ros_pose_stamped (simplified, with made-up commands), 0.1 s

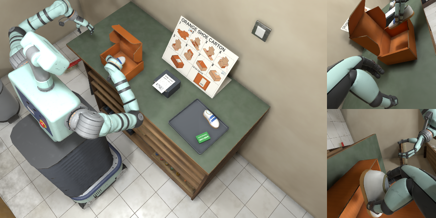R 458 81 129, 53 5 -85, 6 99 9, 36, tips 13 14 104, 17 62 105, 4 62 105. L 467 354 161, 0 1 -100, -65 76 0, 52, tips 13 -7 104, 18 -72 105, 3 -72 105. Base. Camera -123 -795 1503, 36 30 -88, 70 -72 4
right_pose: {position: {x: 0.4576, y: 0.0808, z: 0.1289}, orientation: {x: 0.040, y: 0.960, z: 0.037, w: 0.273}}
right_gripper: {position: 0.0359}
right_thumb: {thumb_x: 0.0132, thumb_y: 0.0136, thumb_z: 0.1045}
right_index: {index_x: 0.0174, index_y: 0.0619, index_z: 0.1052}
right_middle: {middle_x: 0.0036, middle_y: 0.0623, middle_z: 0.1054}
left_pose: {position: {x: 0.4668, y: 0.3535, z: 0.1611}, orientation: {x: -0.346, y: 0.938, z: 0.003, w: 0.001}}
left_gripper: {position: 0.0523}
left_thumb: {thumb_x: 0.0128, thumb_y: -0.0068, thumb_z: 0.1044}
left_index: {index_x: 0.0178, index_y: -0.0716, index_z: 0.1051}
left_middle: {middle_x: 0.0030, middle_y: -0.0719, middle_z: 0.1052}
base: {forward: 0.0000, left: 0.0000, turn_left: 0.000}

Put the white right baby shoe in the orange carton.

right_pose: {position: {x: 0.4627, y: 0.1285, z: 0.1293}, orientation: {x: 0.039, y: 0.960, z: 0.042, w: 0.276}}
right_gripper: {position: 0.0211}
right_thumb: {thumb_x: 0.0149, thumb_y: 0.0385, thumb_z: 0.0982}
right_index: {index_x: 0.0169, index_y: 0.0467, index_z: 0.1021}
right_middle: {middle_x: 0.0040, middle_y: 0.0531, middle_z: 0.1030}
left_pose: {position: {x: 0.4669, y: 0.3533, z: 0.1611}, orientation: {x: -0.346, y: 0.938, z: 0.002, w: 0.002}}
left_gripper: {position: 0.0522}
left_thumb: {thumb_x: 0.0129, thumb_y: -0.0069, thumb_z: 0.1044}
left_index: {index_x: 0.0178, index_y: -0.0717, index_z: 0.1051}
left_middle: {middle_x: 0.0030, middle_y: -0.0718, middle_z: 0.1051}
base: {forward: 0.0000, left: 0.0001, turn_left: 0.000}
